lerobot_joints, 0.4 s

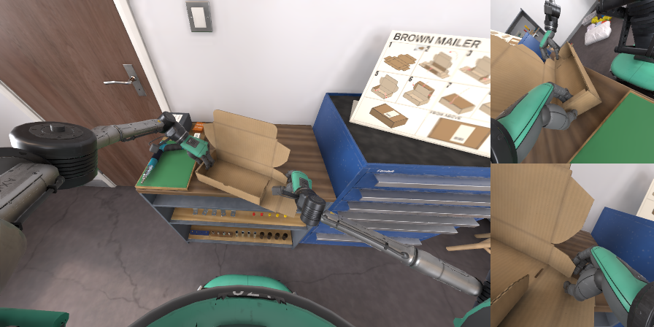R joints 24 47 -61 112 -19 -56 103, 479 -135 803, 39 23 -89, 90 -30 31, 24, tips 15 29 124, 21 68 125, 4 68 125, -12 69 122, -28 70 109. L joints 80 29 -112 38 -30 72 62, 550 208 815, 5 -9 -99, 29 95 -7, 3, tips 16 -48 121, 23 -66 125, 7 -67 125, -10 -43 55, -22 -42 51. Torso joints 297. Base. Head 3 45. Camera 108 4 1349, 65 4 -76, 5 -100 0
{"right_j1.pos": 24.2, "right_j2.pos": 47.4, "right_j3.pos": -61.5, "right_j4.pos": 111.6, "right_j5.pos": -18.8, "right_j6.pos": -56.3, "right_j7.pos": 103.4, "right_grip.pos": 25, "right_thumb_x.pos": 15.2, "right_thumb_y.pos": 29.2, "right_thumb_z.pos": 123.7, "right_index_x.pos": 21.2, "right_index_y.pos": 68.2, "right_index_z.pos": 125.4, "right_middle_x.pos": 4.0, "right_middle_y.pos": 67.7, "right_middle_z.pos": 125.3, "right_ring_x.pos": -12.5, "right_ring_y.pos": 68.7, "right_ring_z.pos": 121.6, "right_little_x.pos": -28.0, "right_little_y.pos": 70.0, "right_little_z.pos": 109.4, "left_j1.pos": 80.4, "left_j2.pos": 28.5, "left_j3.pos": -112.2, "left_j4.pos": 38.3, "left_j5.pos": -30.4, "left_j6.pos": 72.1, "left_j7.pos": 62.4, "left_grip.pos": 3, "left_thumb_x.pos": 15.7, "left_thumb_y.pos": -48.4, "left_thumb_z.pos": 121.0, "left_index_x.pos": 23.4, "left_index_y.pos": -66.0, "left_index_z.pos": 124.7, "left_middle_x.pos": 7.3, "left_middle_y.pos": -67.2, "left_middle_z.pos": 124.8, "left_ring_x.pos": -9.8, "left_ring_y.pos": -42.7, "left_ring_z.pos": 55.0, "left_little_x.pos": -22.1, "left_little_y.pos": -41.5, "left_little_z.pos": 51.0, "t1.pos": 297.2, "forward.pos": 0.0, "left.pos": 0.0, "turn_left.pos": 0.0, "pan.pos": 3.1, "tilt.pos": 45.3}

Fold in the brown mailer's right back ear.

{"right_j1.pos": 27.9, "right_j2.pos": 43.6, "right_j3.pos": -61.7, "right_j4.pos": 114.5, "right_j5.pos": -3.4, "right_j6.pos": -65.5, "right_j7.pos": 94.7, "right_grip.pos": 29, "right_thumb_x.pos": 15.0, "right_thumb_y.pos": 24.9, "right_thumb_z.pos": 124.4, "right_index_x.pos": 21.2, "right_index_y.pos": 67.7, "right_index_z.pos": 125.3, "right_middle_x.pos": 4.1, "right_middle_y.pos": 67.6, "right_middle_z.pos": 125.1, "right_ring_x.pos": -12.8, "right_ring_y.pos": 68.0, "right_ring_z.pos": 121.6, "right_little_x.pos": -28.0, "right_little_y.pos": 70.1, "right_little_z.pos": 109.4, "left_j1.pos": 78.9, "left_j2.pos": 25.9, "left_j3.pos": -112.7, "left_j4.pos": 33.8, "left_j5.pos": -30.6, "left_j6.pos": 73.5, "left_j7.pos": 62.4, "left_grip.pos": 0, "left_thumb_x.pos": 20.0, "left_thumb_y.pos": -74.2, "left_thumb_z.pos": 104.9, "left_index_x.pos": 21.4, "left_index_y.pos": -50.8, "left_index_z.pos": 119.7, "left_middle_x.pos": 5.7, "left_middle_y.pos": -49.2, "left_middle_z.pos": 116.9, "left_ring_x.pos": -10.1, "left_ring_y.pos": -42.6, "left_ring_z.pos": 56.8, "left_little_x.pos": -21.7, "left_little_y.pos": -41.5, "left_little_z.pos": 51.1, "t1.pos": 296.7, "forward.pos": 0.0, "left.pos": 0.0, "turn_left.pos": 0.0, "pan.pos": 3.1, "tilt.pos": 45.3}
